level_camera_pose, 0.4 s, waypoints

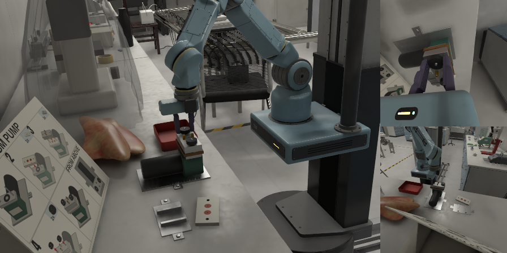R -36 451 1040, 0 100 0, 97 0 23, 28. Camera 570, -3 40 92, 100 8 0
R491613510500600500597500523028

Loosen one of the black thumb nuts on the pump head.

R489613512500600501547499588001
